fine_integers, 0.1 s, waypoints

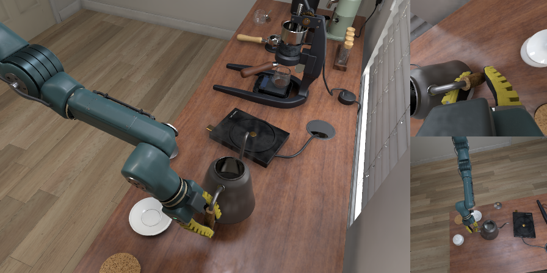R 528 -22 127, 53 19 -83, -1 -97 -23, 22. Base. Camera 641 -361 789, -26 64 -72, 92 39 2
52816,-2212,12688,-28093,1035,-8081,2182,0,0,0

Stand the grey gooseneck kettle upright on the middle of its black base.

52858,-1965,13011,-27717,1211,-7975,186,-95,2823,0
